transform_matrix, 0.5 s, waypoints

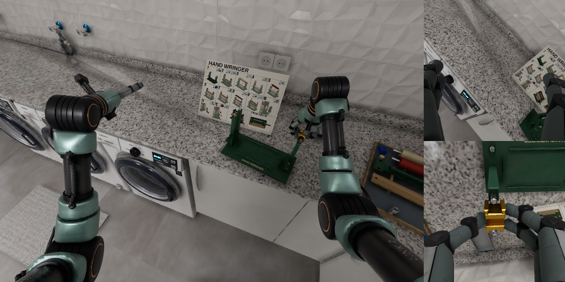R 628 -336 227, 22 -11 -97, 50 87 1, 20, tips 0 -18 144, 12 19 146, -12 18 146. L 633 287 385, 87 7 -49, 29 -87 40, 126, tips 0 75 145, 12 -74 147, -12 -74 147. Base. Head 0 49. Camera 133 0 757, 66 0 -75, 0 -100 0
right matrix: -0.839 0.500 0.216 0.628 0.487 0.866 -0.112 -0.336 -0.243 0.012 -0.970 0.227; gripper: 0.020; thumb: 0.000 -0.018 0.144; index: 0.012 0.019 0.146; middle: -0.012 0.018 0.146
left matrix: 0.396 0.294 0.870 0.633 0.489 -0.869 0.072 0.287 0.777 0.397 -0.488 0.385; gripper: 0.126; thumb: 0.000 0.075 0.145; index: 0.012 -0.074 0.147; middle: -0.012 -0.074 0.147
base: 0.000 0.000 0.000
head: 0.001 0.850

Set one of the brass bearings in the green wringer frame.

right matrix: -0.839 0.499 0.216 0.628 0.486 0.867 -0.110 -0.336 -0.243 0.013 -0.970 0.217; gripper: 0.005; thumb: 0.000 -0.004 0.138; index: 0.012 0.008 0.142; middle: -0.012 0.007 0.142
left matrix: 0.395 0.294 0.870 0.633 0.488 -0.870 0.072 0.287 0.778 0.396 -0.488 0.386
head: -0.002 0.850
